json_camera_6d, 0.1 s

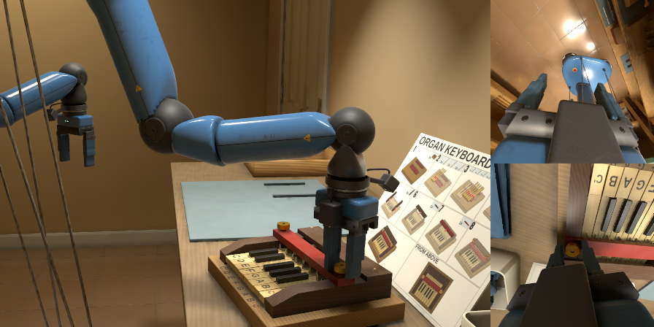R 160 168 892, -2 98 21, -62 -18 77, 36. L -461 -12 1484, -2 98 21, 82 14 -56, 94. Base. Camera 1300, 2 -98 -21
{"right": {"position": [0.160, 0.168, 0.892], "rotation": [-0.787, 0.117, -0.606, -0.617, -0.178, 0.767], "gripper": 0.036}, "left": {"position": [-0.461, -0.012, 1.484], "rotation": [0.577, -0.162, 0.800, 0.816, 0.140, -0.561], "gripper": 0.094}, "base": [0.000, 0.000, 0.000]}

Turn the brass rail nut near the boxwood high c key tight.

{"right": {"position": [0.161, 0.149, 0.887], "rotation": [-0.787, 0.117, -0.606, -0.617, -0.178, 0.767], "gripper": 0.060}, "left": {"position": [-0.461, -0.012, 1.484], "rotation": [0.577, -0.162, 0.800, 0.816, 0.140, -0.561], "gripper": 0.094}, "base": [0.000, 0.000, 0.000]}
